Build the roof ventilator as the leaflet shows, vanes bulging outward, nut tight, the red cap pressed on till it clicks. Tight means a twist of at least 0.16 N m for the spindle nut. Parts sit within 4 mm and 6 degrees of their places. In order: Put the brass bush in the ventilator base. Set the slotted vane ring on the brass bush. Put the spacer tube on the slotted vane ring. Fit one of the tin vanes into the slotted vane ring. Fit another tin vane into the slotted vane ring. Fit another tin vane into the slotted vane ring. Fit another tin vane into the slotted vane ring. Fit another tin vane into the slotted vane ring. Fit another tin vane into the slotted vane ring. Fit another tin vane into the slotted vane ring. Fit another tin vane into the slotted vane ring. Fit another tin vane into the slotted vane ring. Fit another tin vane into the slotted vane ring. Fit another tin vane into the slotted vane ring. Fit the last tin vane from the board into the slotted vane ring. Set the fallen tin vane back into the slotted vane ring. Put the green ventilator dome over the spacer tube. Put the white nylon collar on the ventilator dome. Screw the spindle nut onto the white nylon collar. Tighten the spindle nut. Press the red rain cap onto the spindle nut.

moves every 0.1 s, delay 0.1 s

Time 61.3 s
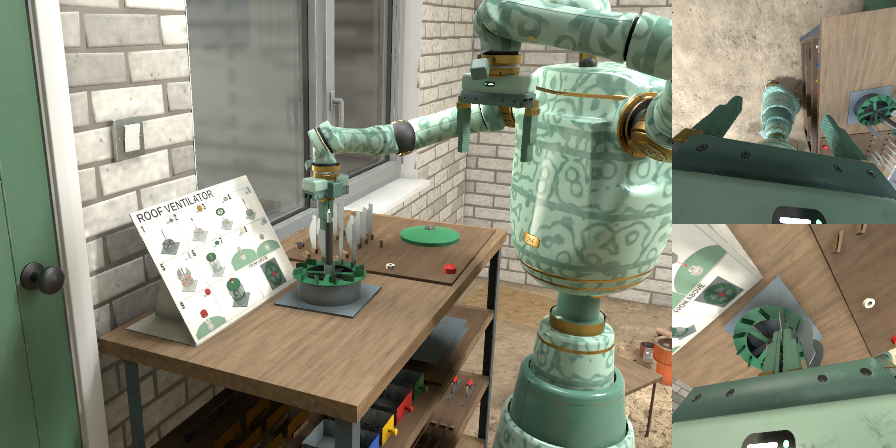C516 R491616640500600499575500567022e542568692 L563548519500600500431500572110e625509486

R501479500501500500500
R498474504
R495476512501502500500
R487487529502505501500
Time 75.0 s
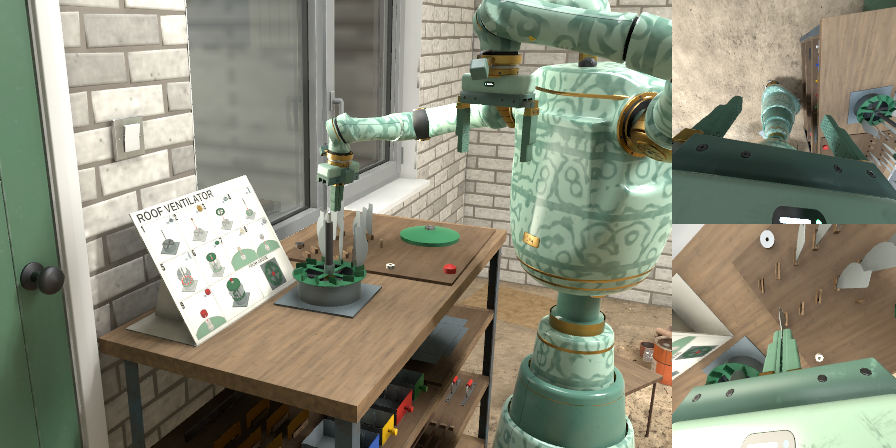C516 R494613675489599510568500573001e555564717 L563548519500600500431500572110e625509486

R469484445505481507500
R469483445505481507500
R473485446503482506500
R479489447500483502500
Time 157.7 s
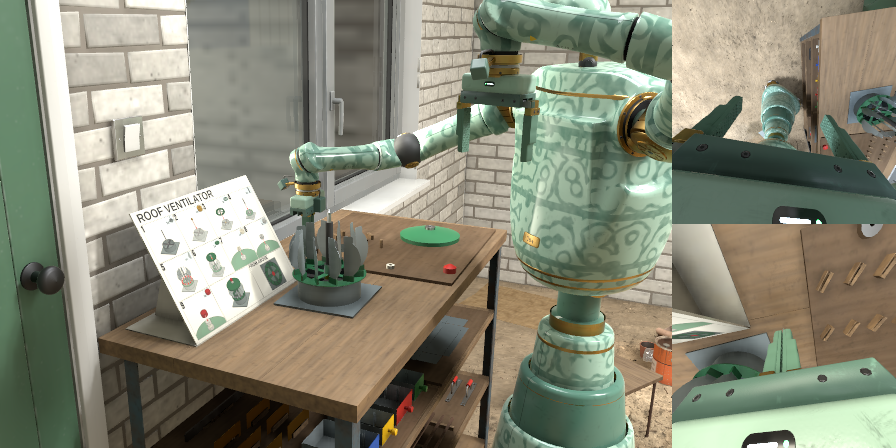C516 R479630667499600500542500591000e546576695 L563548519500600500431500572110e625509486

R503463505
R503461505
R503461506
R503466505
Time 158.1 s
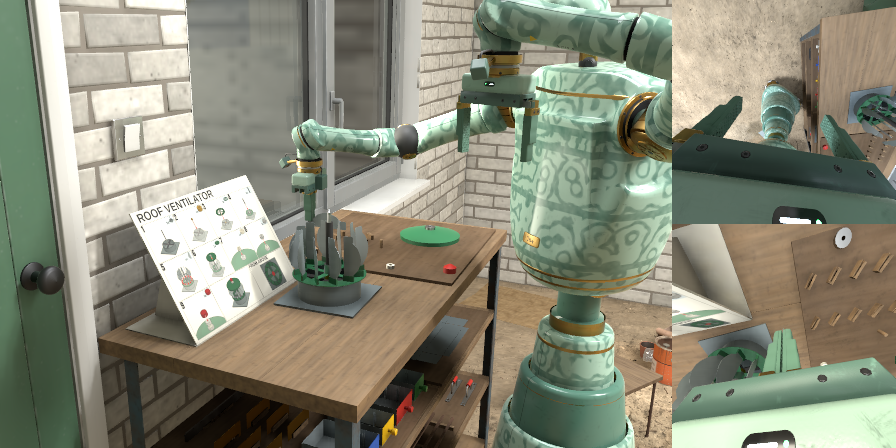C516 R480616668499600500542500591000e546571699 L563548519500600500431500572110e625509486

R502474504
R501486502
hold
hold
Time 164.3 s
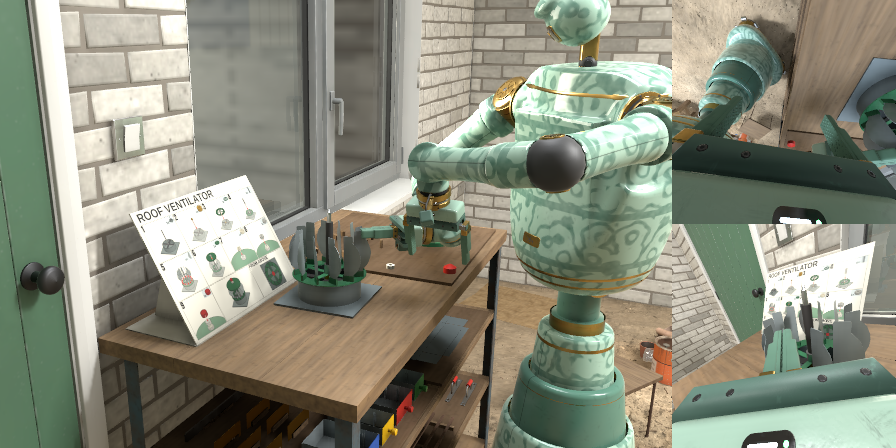C516 R512611614402499478478500598000e558592696 L552613580514597522415500552110e585550510

hold
hold
hold
R501499500500500500522 L502490491499501501500
R501498500 L504479481498502502500
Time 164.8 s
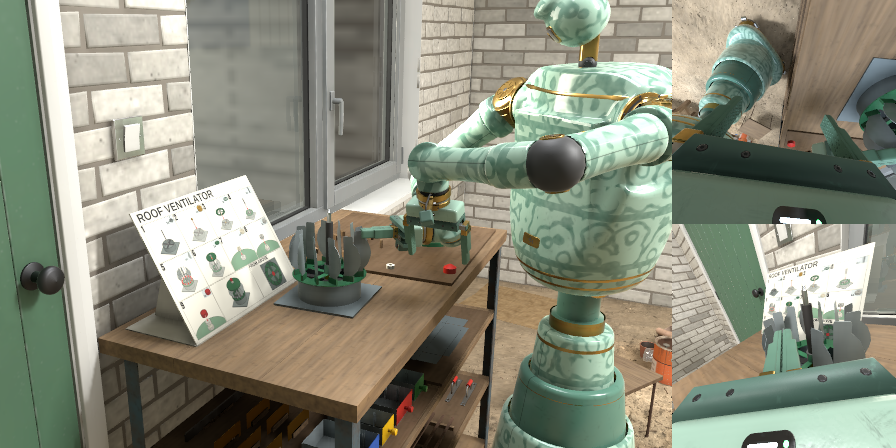C516 R512611614402499478478500598000e558592696 L552613580514597522415500552110e585550510

R501488500 L506467469497504502500
R501477500500500499500 L508460462496505502500
R502471501503500488500 L508455458496505503500
R504472502506499475500e490482508 L508454457496505503500
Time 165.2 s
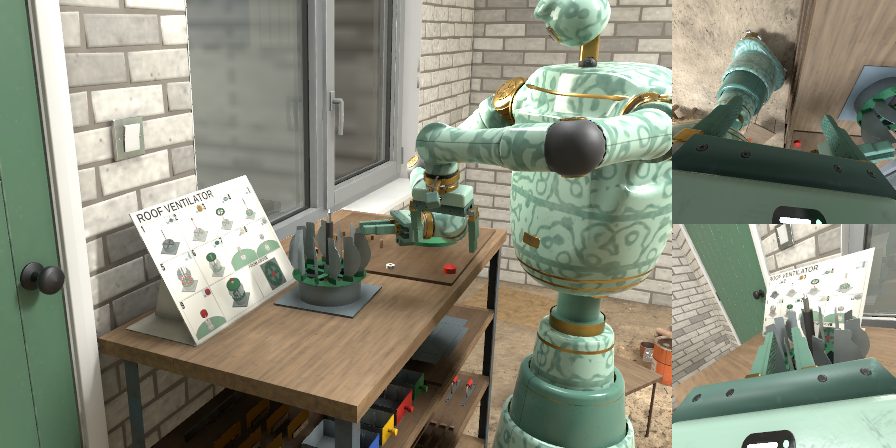C516 R512605614402502478478500598022e557589698 L555599567511598517418499557110e594537499

R505479504507500467500e489484503 L509454457495505502500
R504486507508503464508e490491494 L508455458495505502500
R502492511508505462500e490496487 L508455458495506502500
R500496516507507462500e488493486 L508454457496506503500
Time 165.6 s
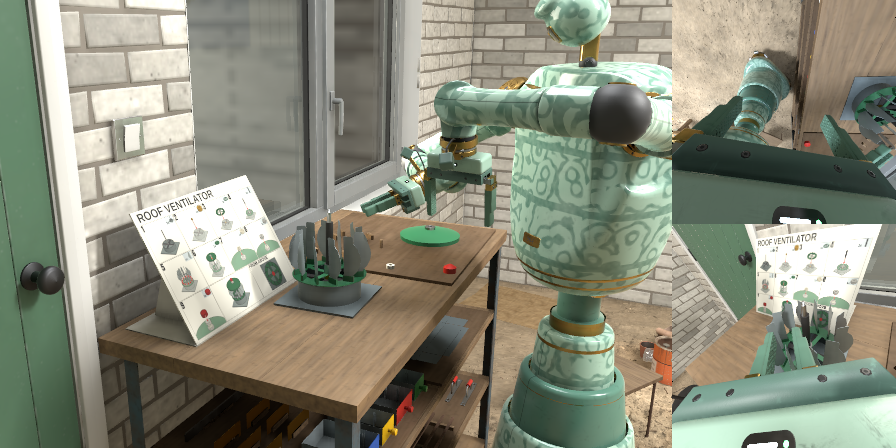C516 R514597616411542481479500598031e554585698 L557582551508599511421499562110e603527493

R497498525506509463500e486484494 L508454457496505503500
R494498534504513464500e485471505 L508454457495505503500
R495500544501520468500 L508454457495505503500
R497502550499527472500 L507456460496505503500
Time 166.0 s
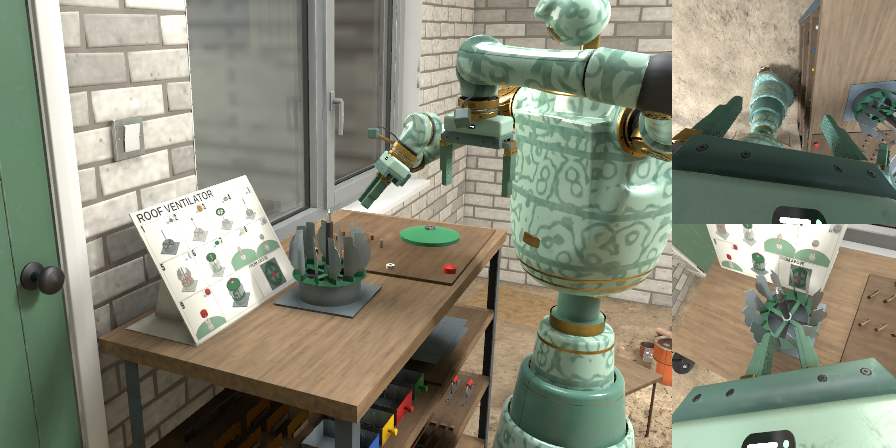C516 R513596628448585496493501600030e547574698 L561562531503600504427499569110e619514487

R502503552498532478500 L506464467496504502500
R507505550497536484500 L505475477497503501500
R511507548496538489500 L502487488
R514508547496538491500 L501495496
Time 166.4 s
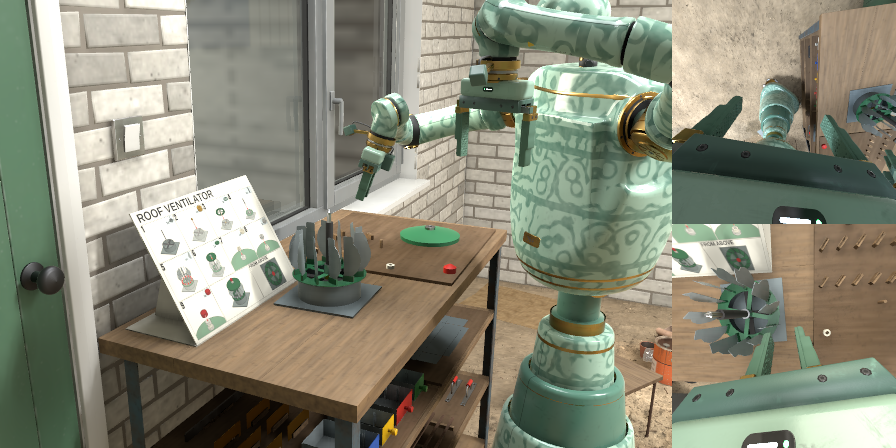C516 R514597646473596508532501595030e549565708 L563549520500600501431499572110e625510486

R516509547496538493500
R518511547496538495526
R521513548496538496500
R522515550495538497500
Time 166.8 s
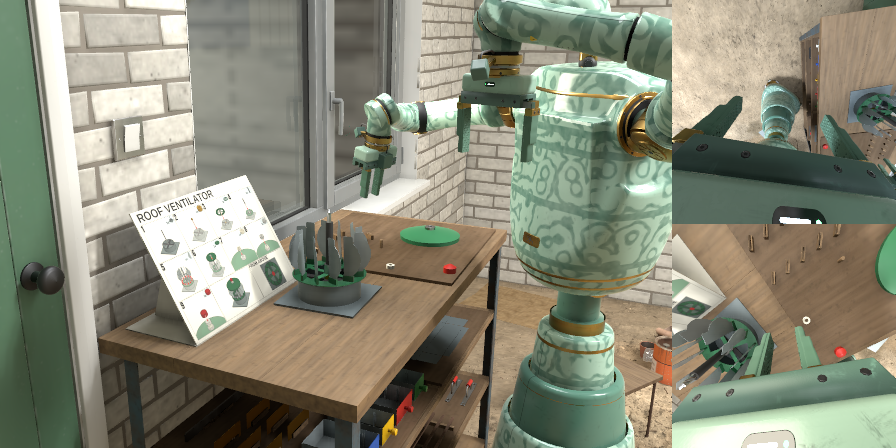C516 R521602667490599512581501559056e562556727 L563548519500600500431500573110e626509486

R524517552495538498500
R527518553495538498500
R529517551496538499500
R531516550496538500500
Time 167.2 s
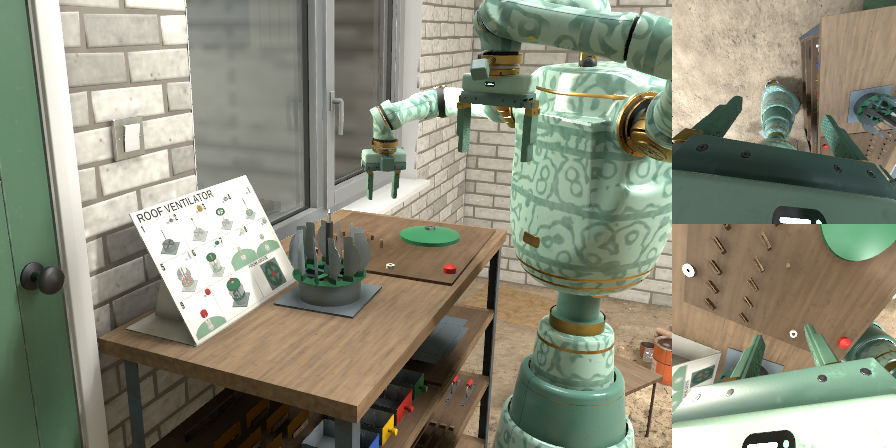C516 R532609689499600507600500507056e582542740 L563548519500600500431500573110e626509486

R532514546497537501500
R533512544497537501500
R535511542497538501500
R536510541498538501500
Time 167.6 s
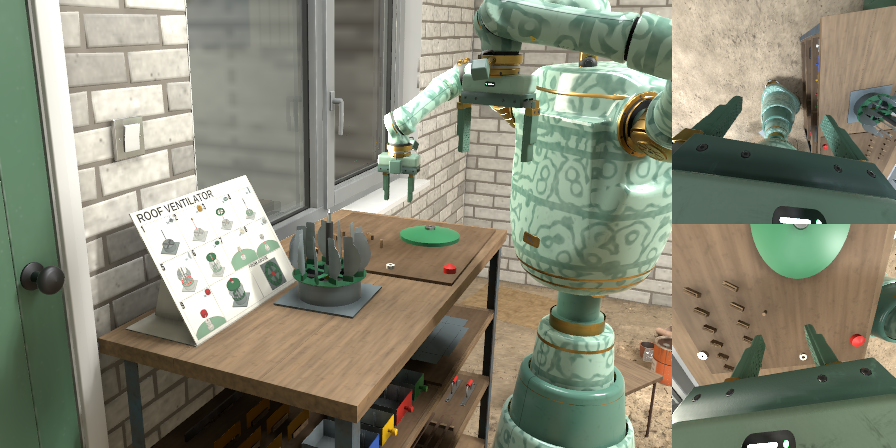C516 R543615706501600503592500460056e595528743 L563548519500600500431500573110e626509486

R538512540499538501500
R539514539499537501500e529481496
R537520537499532501500e523491498
R534525534500524501500e515498499
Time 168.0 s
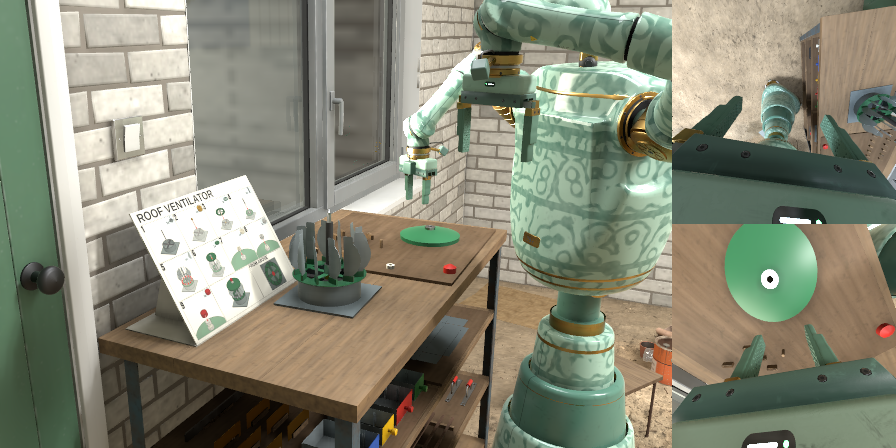C516 R559620723500600500557500418056e609516741 L563548519500600500431500573110e626509486

R525525525500513500500
R514520515
R506511506
R502504502
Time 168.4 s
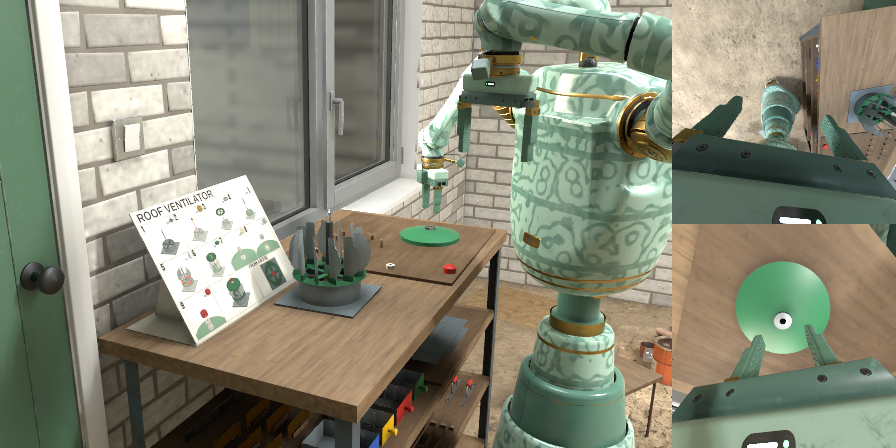C516 R569631734500600499536499407056e612517742 L563548519500600500431500573110e626509486

hold
R500499500
hold
hold
R498508499
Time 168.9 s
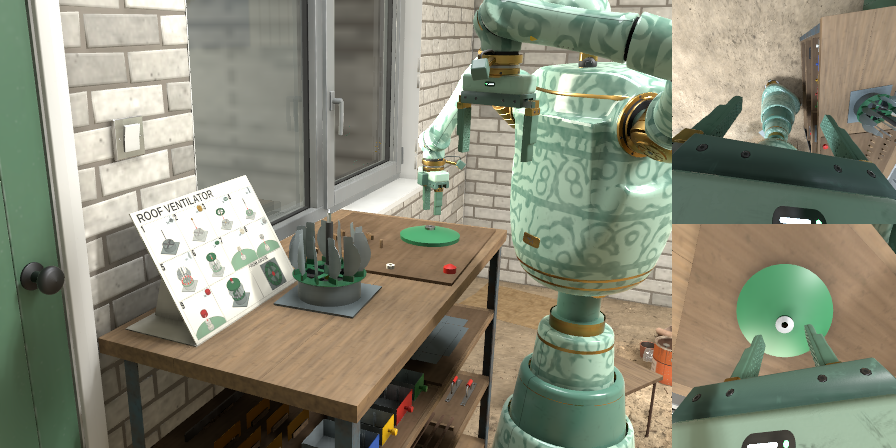C516 R570631734500600500537500407056e612517742 L563548519500600500431500573110e626509486

R497516499
R497522499
R499521500
R501518500
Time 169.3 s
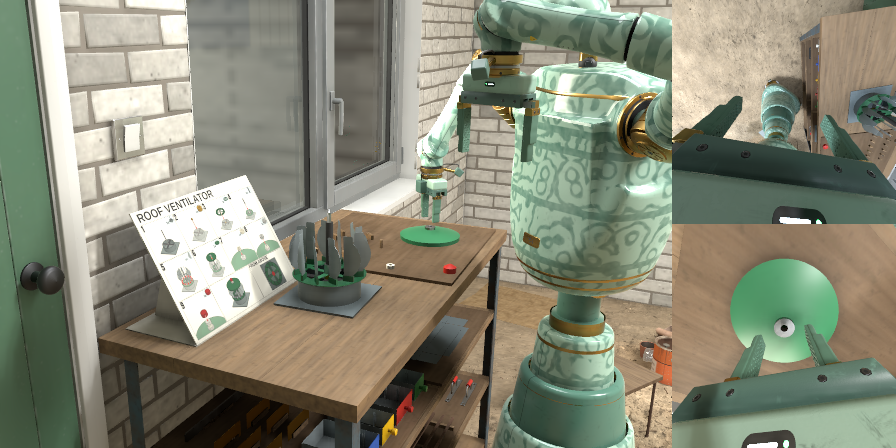C516 R568638734500600500537500407056e608521743 L563548519500600500431500573110e626509486

R500513500
R500509500
R500506500500500500460
R501503500500500500460
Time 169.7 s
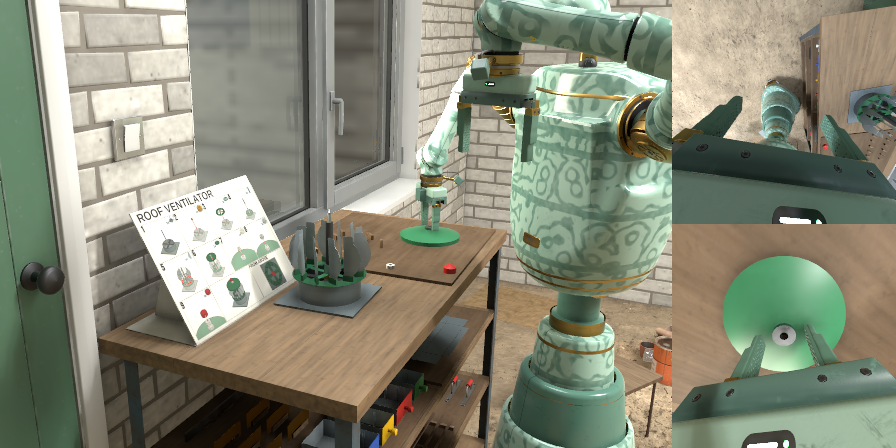C516 R569644734500600500536500407056e604525744 L563548519500600500431500573110e626509486

R501501500501500500460
R500499500501500500469
R500498500
R500491500
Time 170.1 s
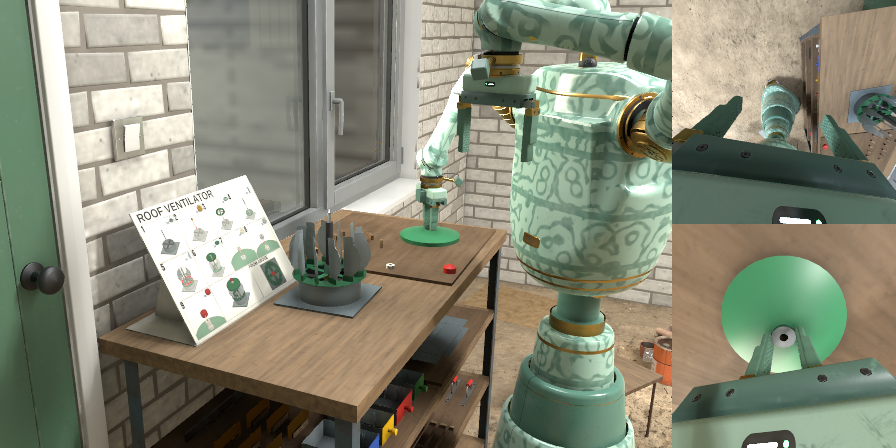C516 R569644734500600500536500407031e603526744 L563548519500600500431500573110e626509486

R498481499e512490499
R490472492500501500500
R479466483499502500500
R467468474499503500500
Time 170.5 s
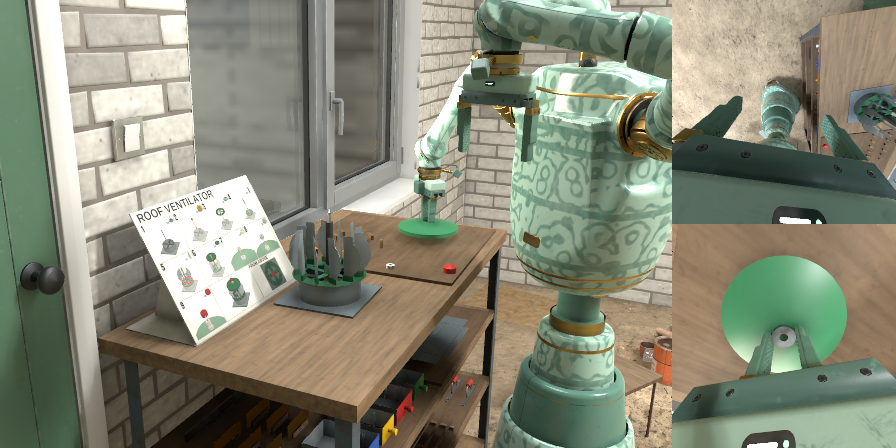C516 R564634730500600500535500406031e607521743 L563548519500600500431500573110e626509486

R457471468500504500500
R454472464500504500500e480514501
R455471465500504501500e480517501
R455470465500504501500
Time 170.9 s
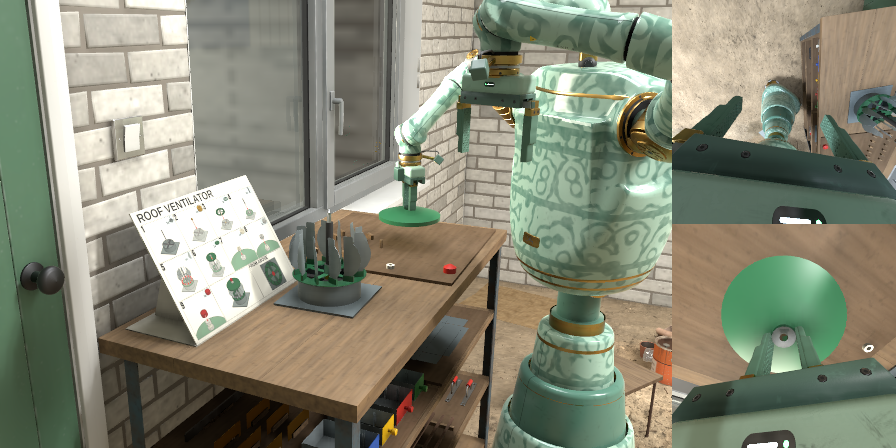C516 R546622717500600500530500405031e600525743 L563548519500600500431500573110e626509486

R455471465500504501500
R454471465499504500500
R454471464499505500500
R455472465500504501500
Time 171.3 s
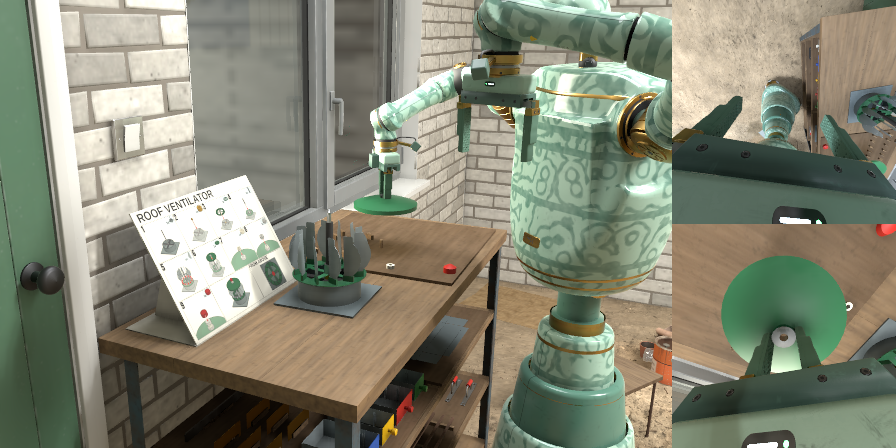C516 R528609702501600500523499403031e586537741 L563548519500600500431500573110e626509486

R455471466500504501500
R456472465500504501500e451536472
R456472464500504500500e450525466
R455471465501504501500e451516461
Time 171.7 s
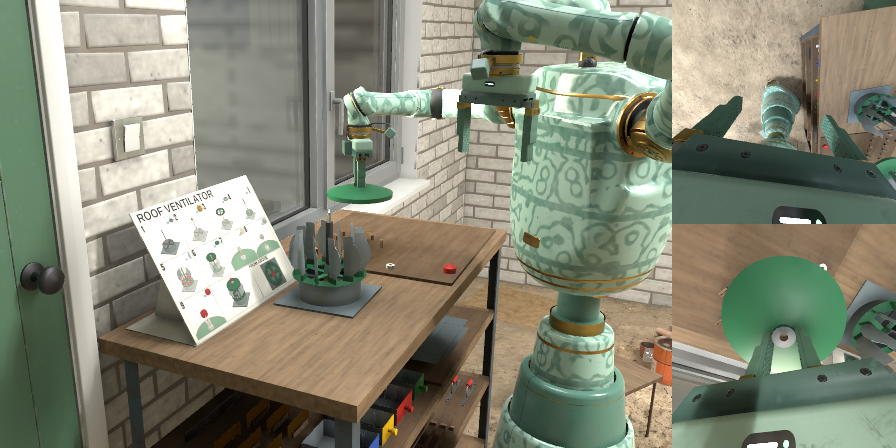C516 R511599689500600499518499402031e572550735 L563548519500600500431500573110e626509486

R455471466501504501500
R459474466501504501500
R464477466500503501500
R477488470500502501500
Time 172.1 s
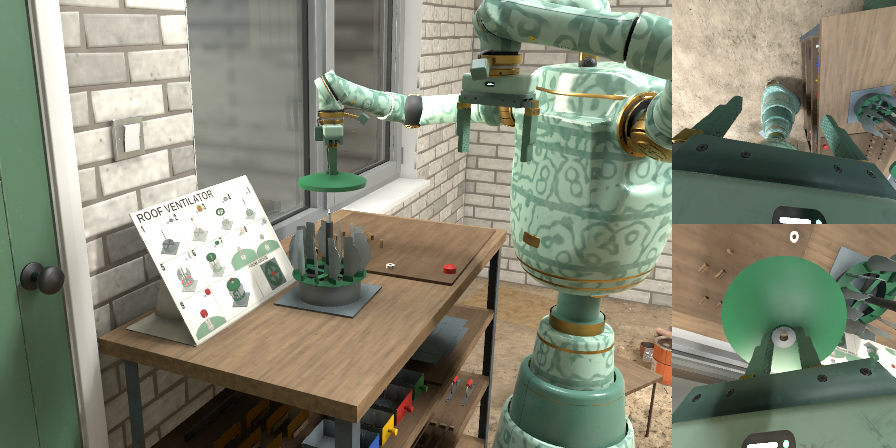C516 R491587673501600500512500401031e549552713 L563548519500600500431500573110e626509486

R490497477
R499502488
hold
R501500500
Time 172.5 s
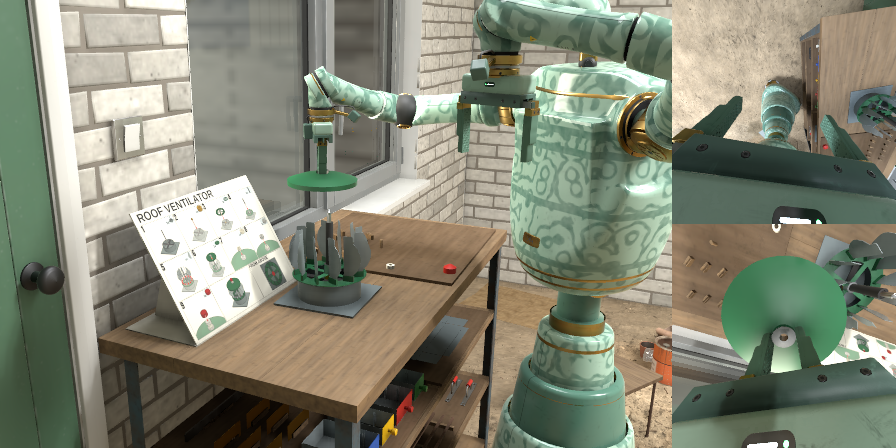C516 R489586667500600500511500401031e545552708 L563548519500600500431500573110e626509486

hold
R501499498
R502499488
R503499474
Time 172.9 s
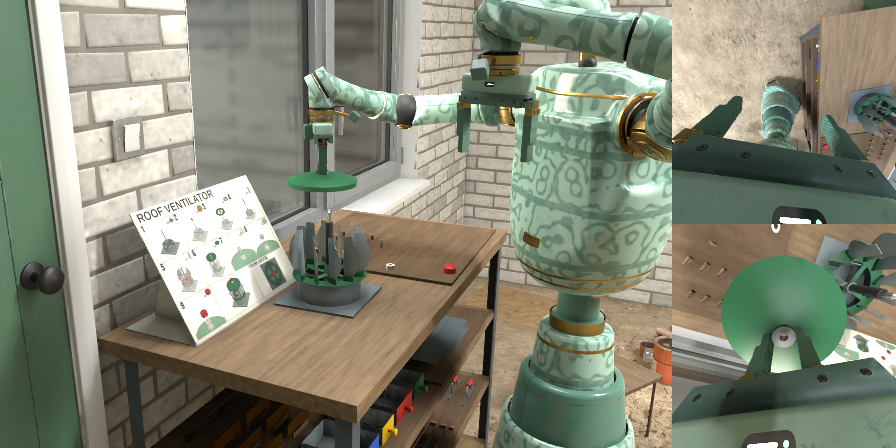C516 R489586666500600500511500401031e545552708 L563548519500600500431500573110e626509486

R505500459
R506500447
R507499443e485501465
R507499444
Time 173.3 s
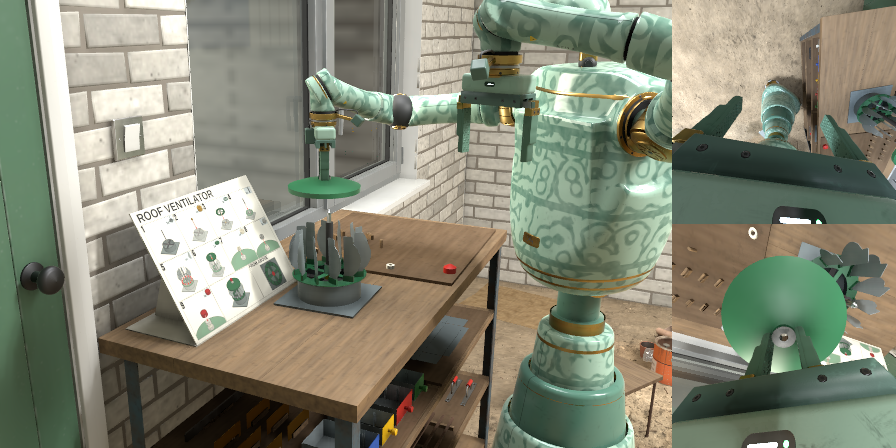C516 R491586645500600500511500401031e539551695 L563548519500600500431500573110e626509486

R506500448
R505501453
R505507461
R504513471
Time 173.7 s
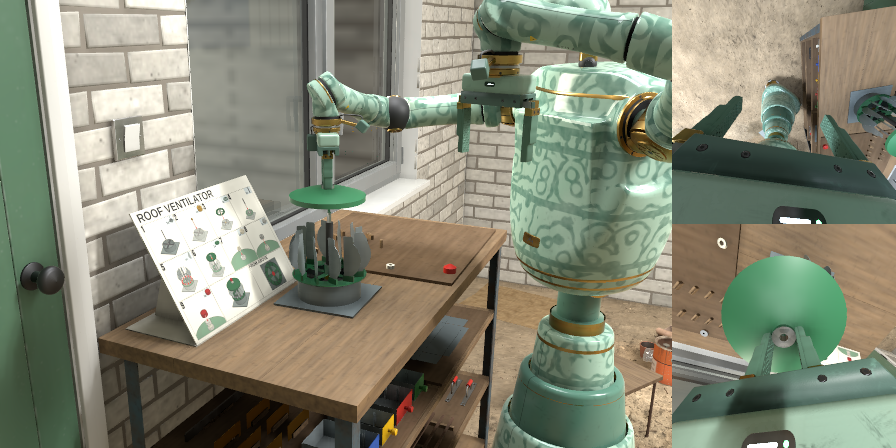C516 R493587627500600500511500401031e536551684 L563548519500600500431500573110e626509486

R503517484
R501517495
R501511500
hold
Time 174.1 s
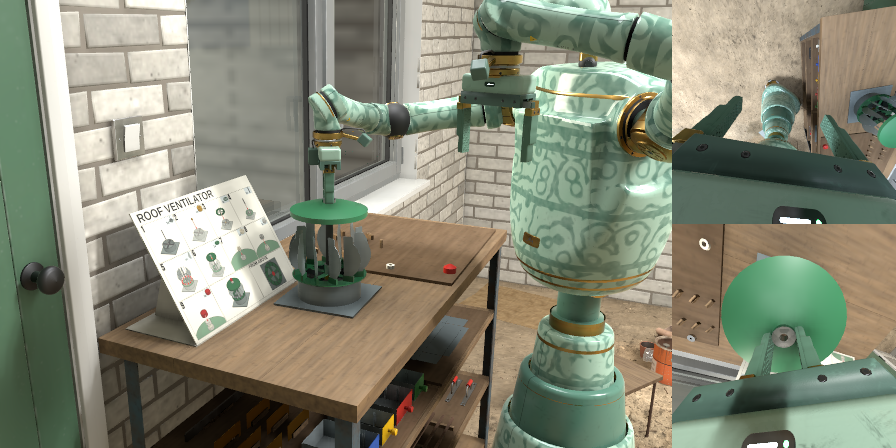C516 R494595621500600500511500401031e535555678 L563548519500600500431500573110e626509486

hold
hold
R500500501
R500502501
R500504501
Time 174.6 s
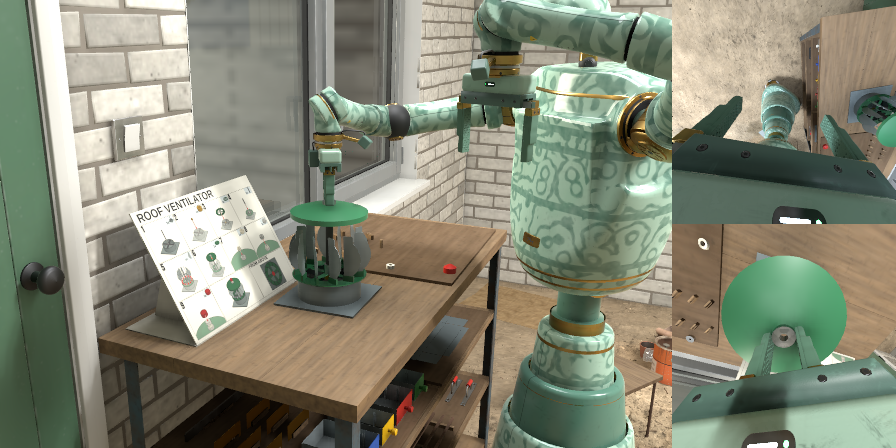C516 R494595621500600500511500401031e535556678 L563548519500600500431500573110e626509486

R500504500
R501504500
R501504500
R501504500
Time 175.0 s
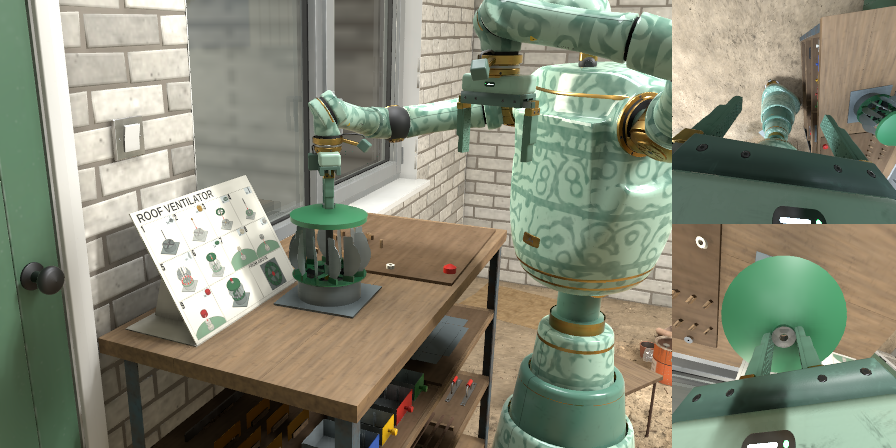C516 R494597621500600500511500401031e536557678 L563548519500600500431500573110e626509486

R500504500
R500504500
R501505500
R501505499
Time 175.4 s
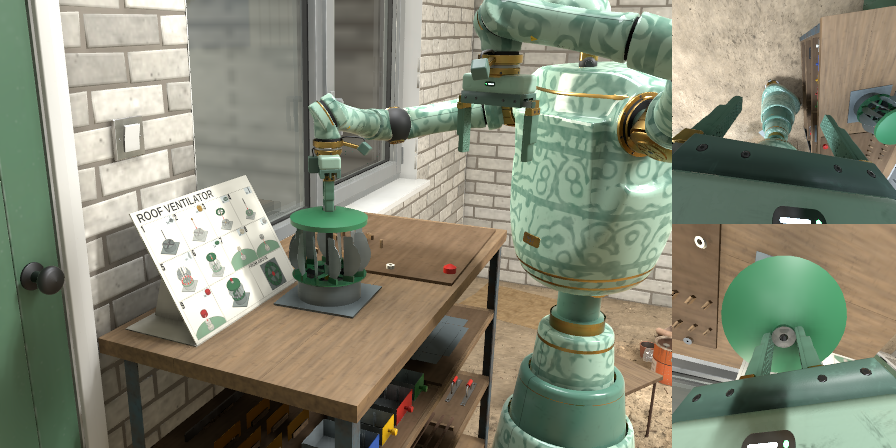C516 R494599621500600500511500401031e536558678 L563548519500600500431500573110e626509486

R501504500
R501504500500500500500
R500504500
R500504499
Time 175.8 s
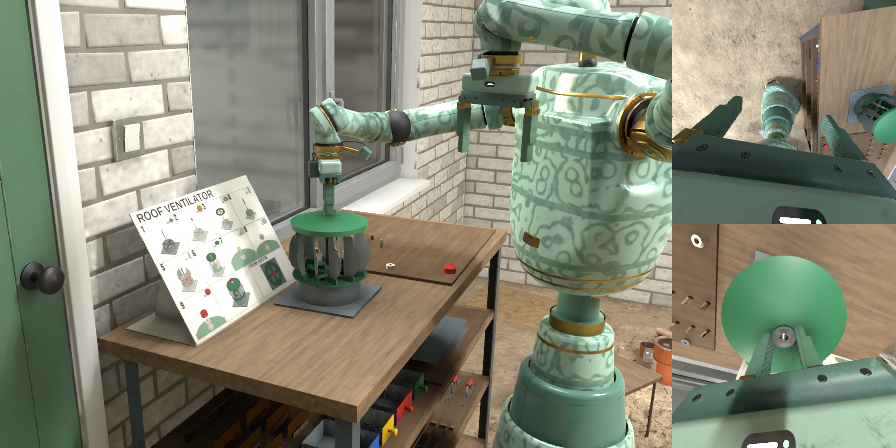C516 R494601621500600500511500401031e536559679 L563548519500600500431500573110e626509486

R501504500
R501504500
R500504500
R500503500
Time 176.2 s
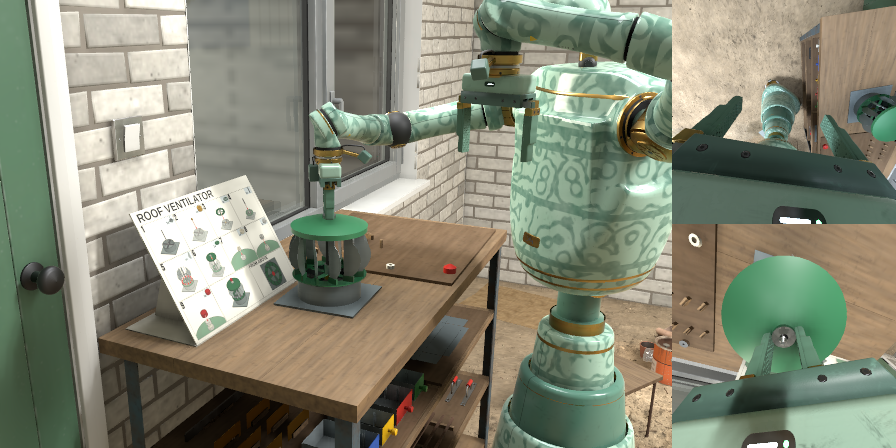C516 R494603621500600500511500401031e536561678 L563548519500600500431500573110e626509486

hold
hold
R501500500501500500517
R501498500
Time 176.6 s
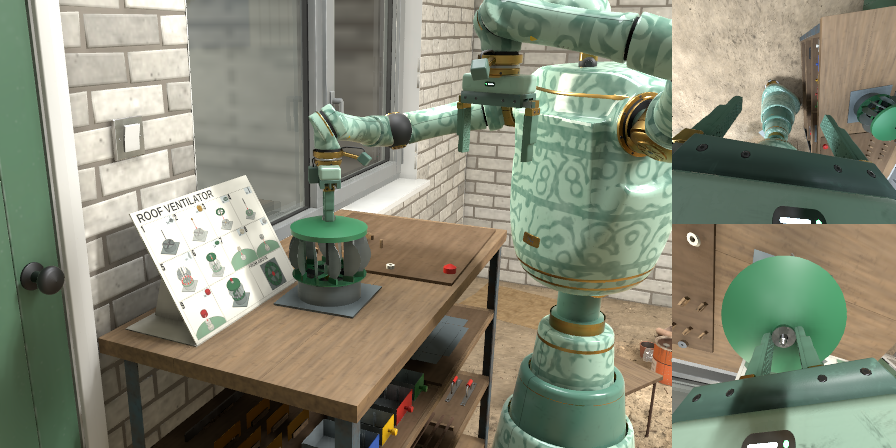C516 R494604621500600500511500401031e536561678 L563548519500600500431500573110e626509486

R500489500
R501479501500500500495
R508476505500499499500
R517481512500496497500
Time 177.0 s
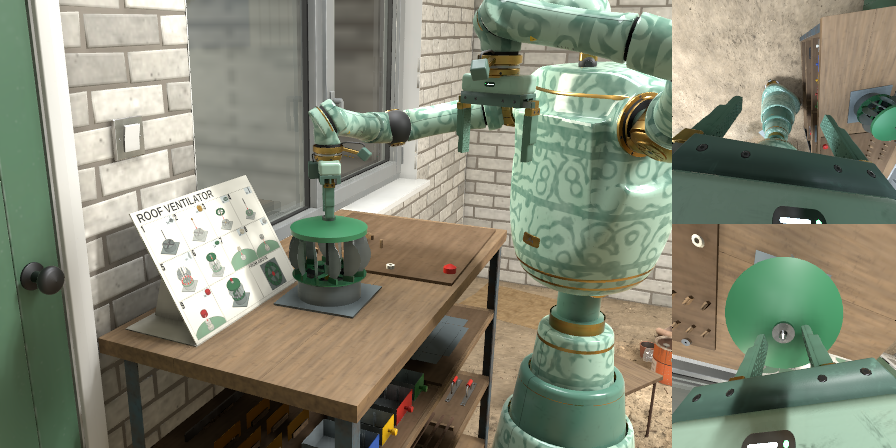C516 R494600621500600501511501401043e536558678 L563548519500600500431500573110e626509486

R530494523500494495500
R540508534501492493500
R546519543501493494500e518511549
R545524546501495495500e524515551
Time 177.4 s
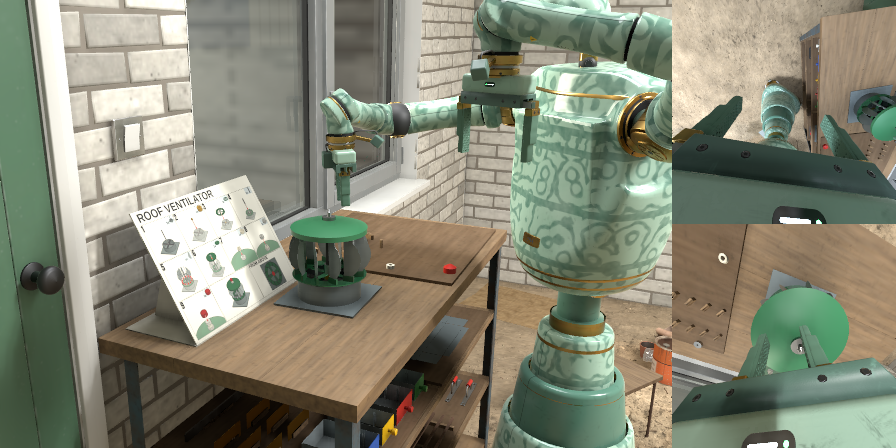C516 R505597629505600501519500402043e538556690 L563548519500600500431500573110e626509486

R540533545501499498500
R534541542500502500500
R530548539499504502500
R527550538499506504500
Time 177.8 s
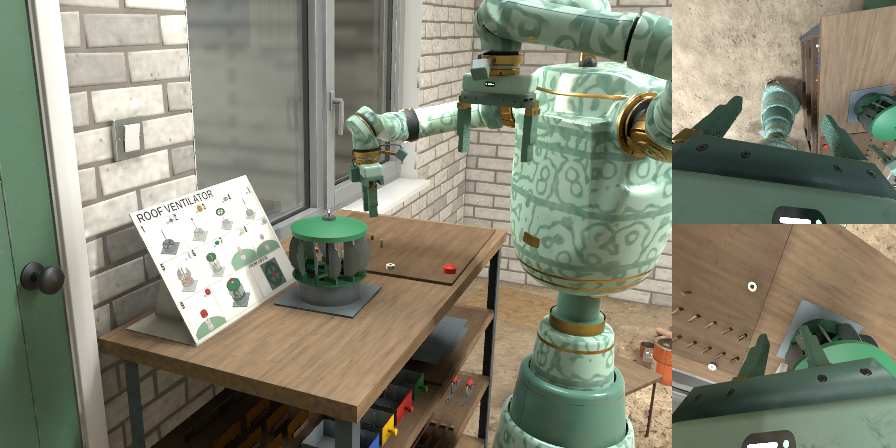C516 R522613649507600502521500402043e554565715 L563548519500600500431500573110e626509486

R525549537500506505500
R524546535500506505500
R518537525500504503500
R510526514499502502500
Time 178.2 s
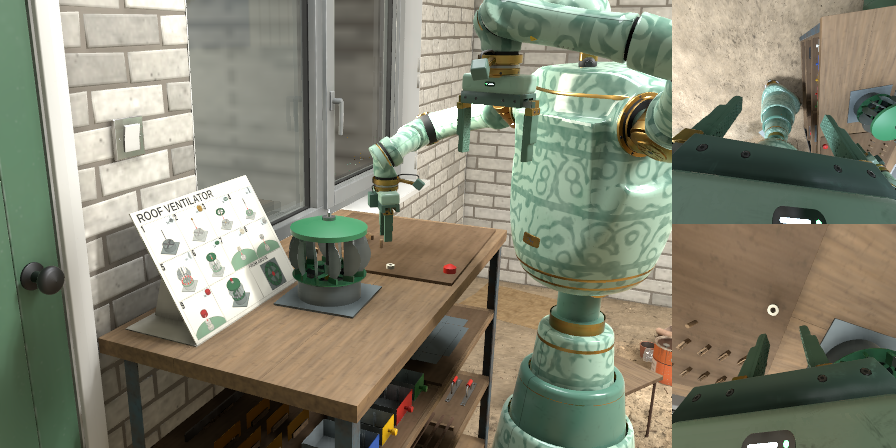C516 R533633664501600501512501401043e567566727 L563548519500600500431500573110e626509486

R504514506500501501500
R501505502
hold
hold
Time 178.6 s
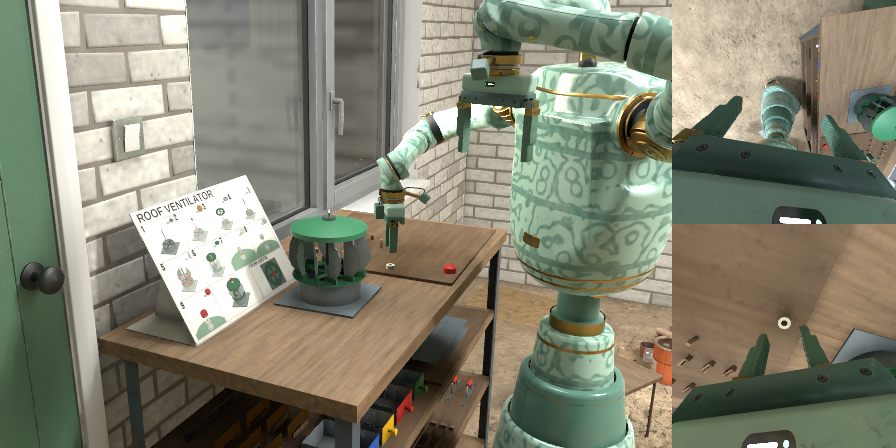C516 R534638666500600501511501401043e568567728 L563548519500600500431500573110e626509486

R501508500
R500516500
R500521500
R501521501
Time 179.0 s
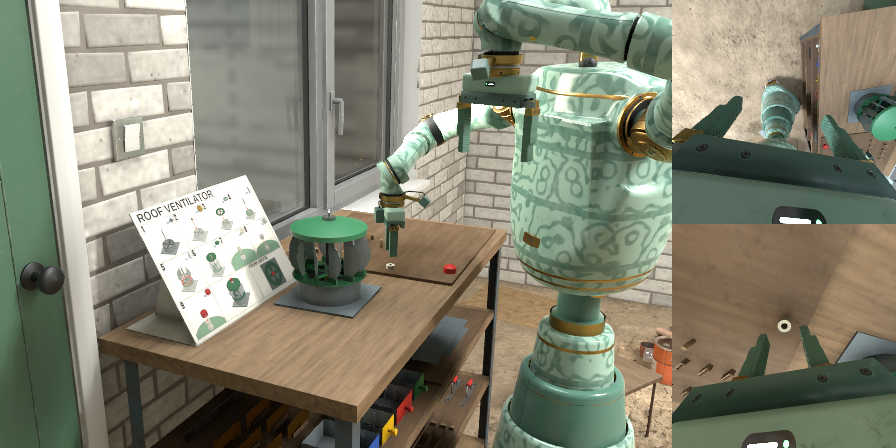C516 R534642666500600501511501401043e568568727 L563548519500600500431500573110e626509486

R501518501
R500514500
R501509500
R500506500500500500460
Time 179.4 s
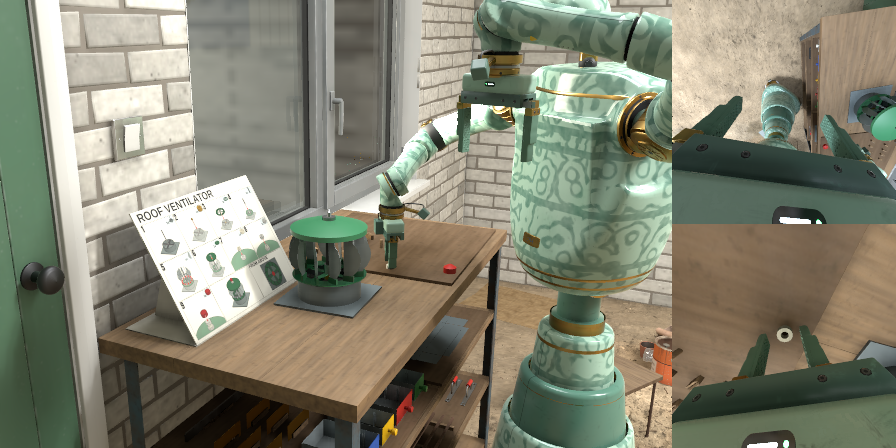C516 R534649666500600501511501401043e569572726 L563548519500600500431500573110e626509486

R500503500500500500460
R500501500500500500460
R501499500500500500480
R500498500
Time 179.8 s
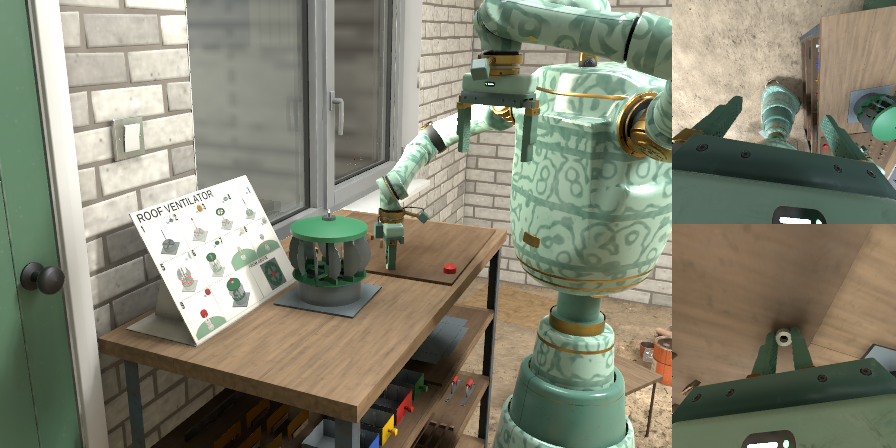C516 R534651666500600501511501401020e569573725 L563548519500600500431500573110e626509486

R500491500
R499482499
R496470494500500499500
R492461488500499497500
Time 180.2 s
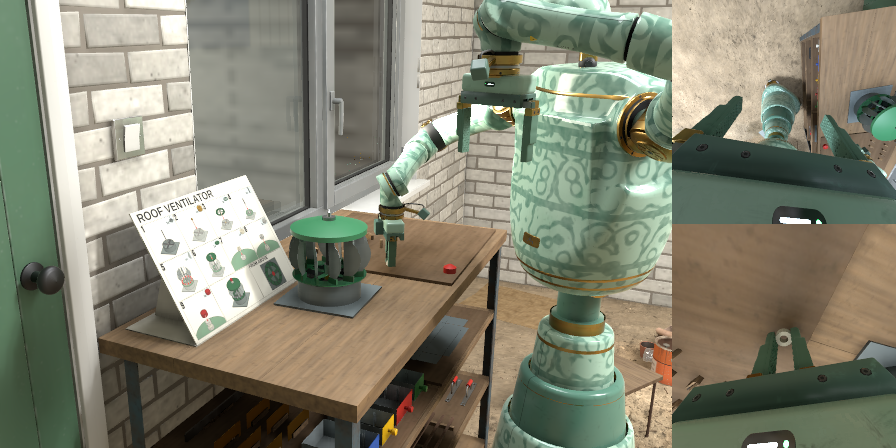C516 R534646666500600501511501401020e568570726 L563548519500600500431500573110e626509486

R486455480500498496500
R481453473501497495500
R479451470501497494500
R480449470501497494500
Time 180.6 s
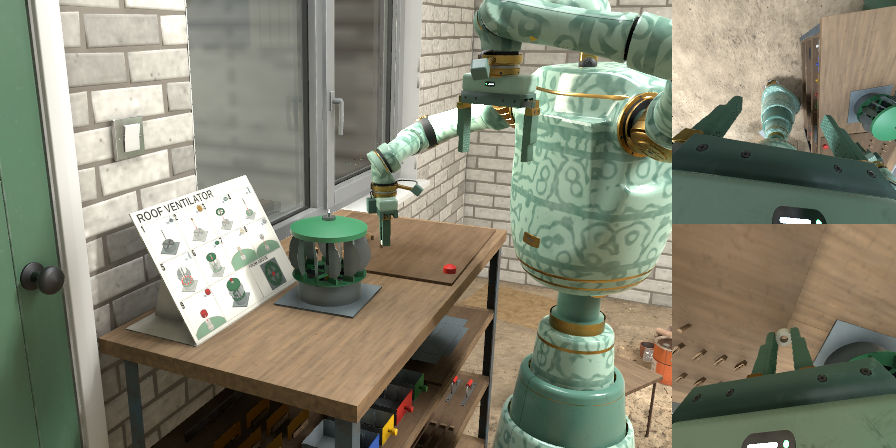C516 R529630659505600501514500401020e561568722 L563548519500600500431500573110e626509486

R480451471501497494500
R478453470501497495500
R473457467500499498500
R468462465500501501500
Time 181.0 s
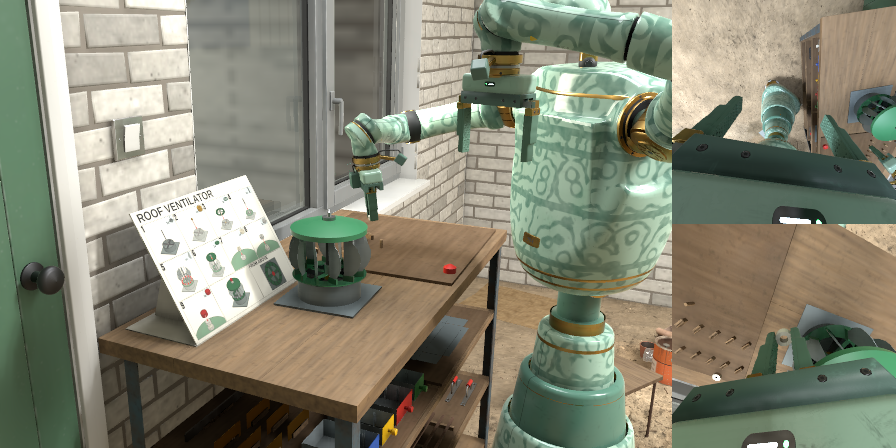C516 R520609646513599503518500402020e548562708 L563548519500600500431500573110e626509486

R462470463499502504500e478487457
R458476462499503507500e482492455
R458482463499504509500e486494455
R462486467499504509500e490495460
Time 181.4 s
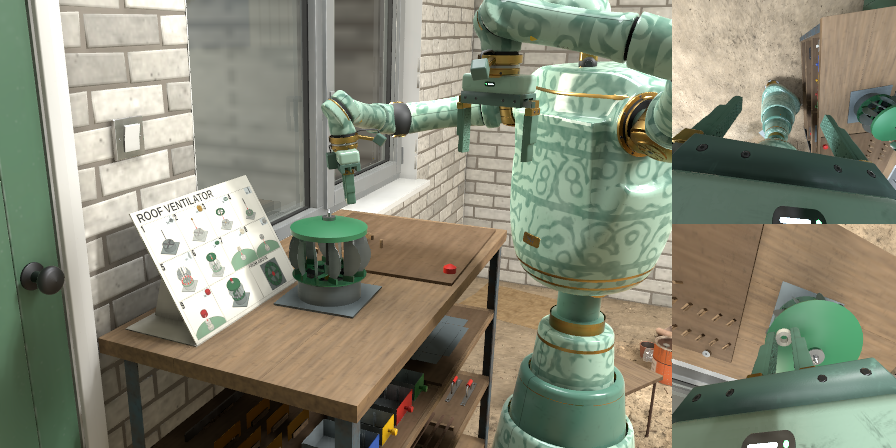C516 R502595629508600502515501401020e536554685 L563548519500600500431500573110e626509486

R473495477499503507500e495500471
R484503487499502505500
R493505495
hold
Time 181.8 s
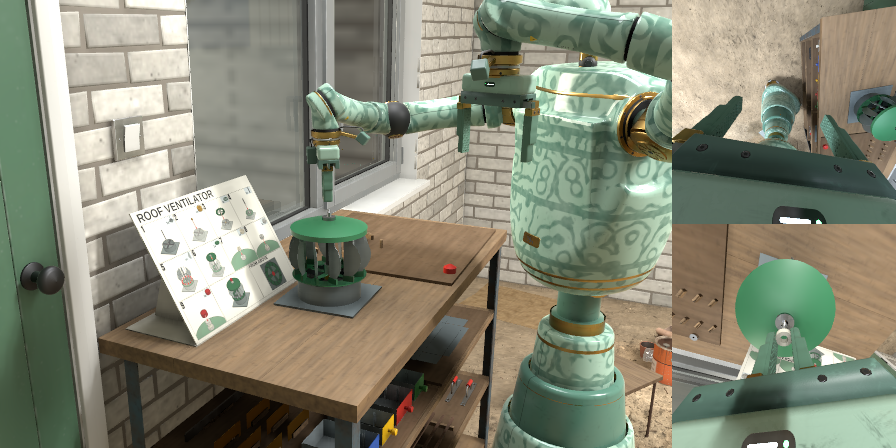C516 R492593620500600501511500401020e535555676 L563548519500600500431500573110e626509486

hold
hold
hold
R502501501
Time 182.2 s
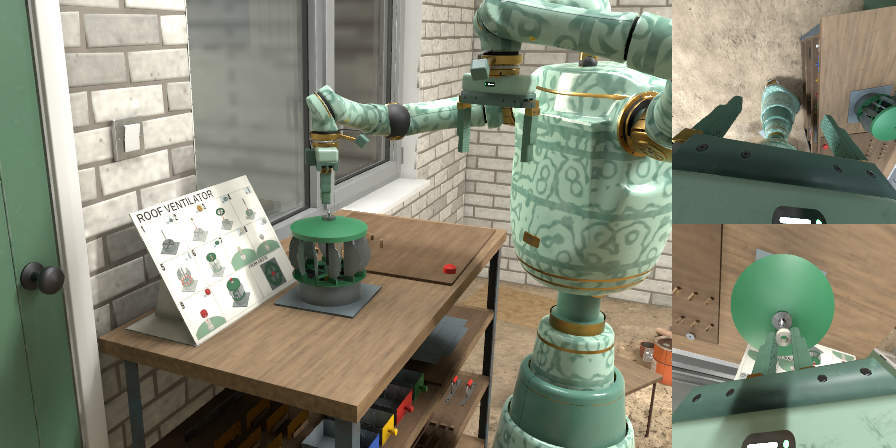C516 R492594620500600500511500401020e535555677 L563548519500600500431500573110e626509486

R504503502
R504504502
R504504501
R503505500
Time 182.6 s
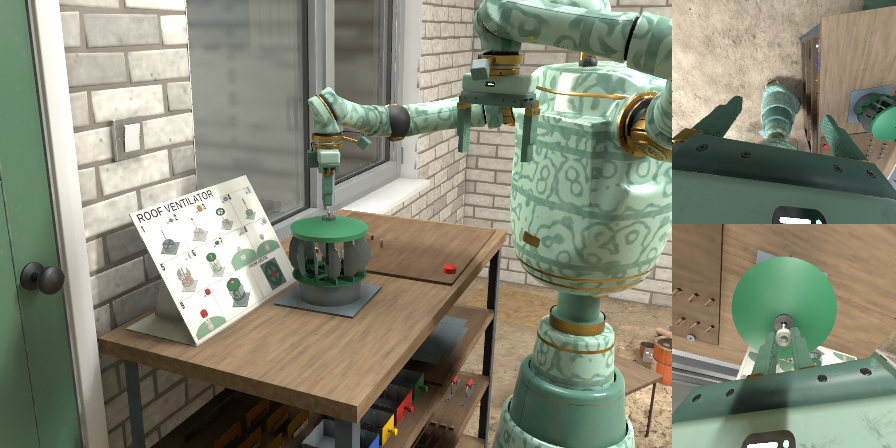C516 R493595621500600500511500401020e535556678 L563548519500600500431500573110e626509486

R502506500
R501505501
R501505501
R501505501
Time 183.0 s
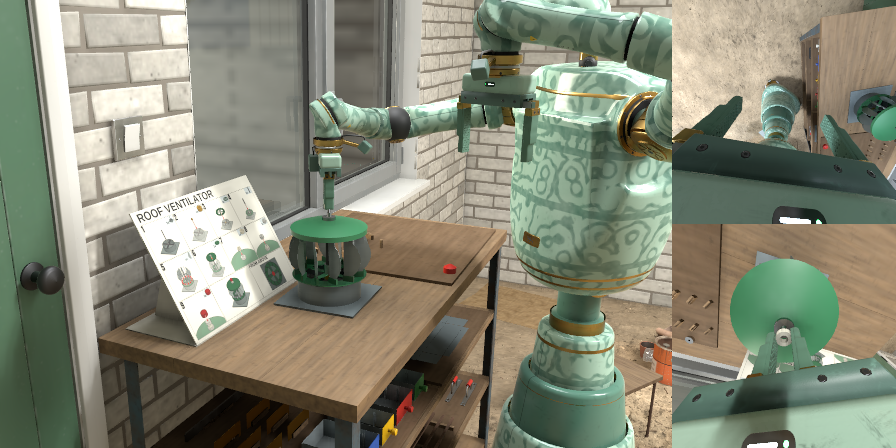C516 R494598621500600500511500401020e536557679 L563548519500600500431500573110e626509486

R500505500
R500504500
R501504500
R501505500
